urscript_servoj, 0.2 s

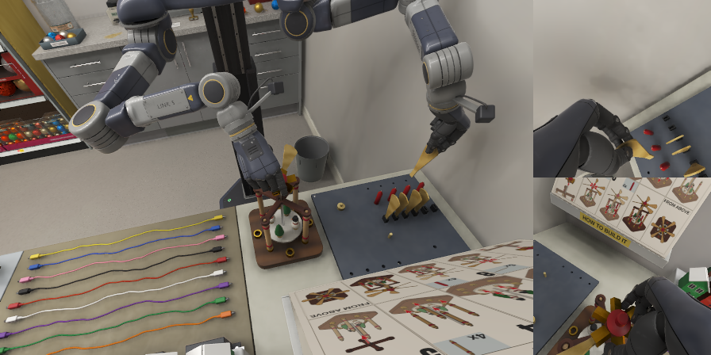R joints 21 78 -78 98 52 -76 73, 503 42 245, -8 27 -96, 99 14 -4, 34, tips 15 13 124, 15 80 125, 6 43 74, -10 41 66, -21 39 60. L joints 62 100 -101 80 79 -92 112, 484 450 222, -1 -21 -98, 9 -97 21, 0, tips 15 -39 124, 23 -52 125, 6 -53 125, -10 -42 56, -22 -42 51. Torso joints 617. Base. Camera 883 -16 708, -65 5 -76, 19 98 -9
servoj([0.3589, 1.3558, -1.3686, 1.7050, 0.9133, -1.3275, 1.2666]) # right
rq_move(166) # right
set_thumb([0.015, 0.013, 0.124]) # right
set_index([0.015, 0.080, 0.125]) # right
set_middle([0.006, 0.043, 0.074]) # right
set_ring([-0.010, 0.041, 0.066]) # right
set_little([-0.021, 0.039, 0.060]) # right
servoj([1.0888, 1.7448, -1.7557, 1.4008, 1.3785, -1.6085, 1.9531]) # left
rq_move(255) # left
set_thumb([0.015, -0.039, 0.124]) # left
set_index([0.023, -0.052, 0.125]) # left
set_middle([0.006, -0.053, 0.125]) # left
set_ring([-0.010, -0.042, 0.056]) # left
set_little([-0.022, -0.042, 0.051]) # left
set_torso([0.617])
set_base([0.000, 0.000, 0.0000])

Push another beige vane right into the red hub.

servoj([0.3945, 1.3495, -1.3594, 1.6796, 1.0041, -1.2426, 1.0640]) # right
rq_move(165) # right
set_little([-0.021, 0.039, 0.059]) # right
servoj([1.1041, 1.7179, -1.6881, 1.3732, 1.4972, -1.6555, 1.9646]) # left
set_thumb([0.016, -0.050, 0.120]) # left
set_index([0.022, -0.046, 0.123]) # left
set_middle([0.006, -0.047, 0.122]) # left
set_ring([-0.010, -0.043, 0.056]) # left
set_base([0.000, 0.000, -0.0002])
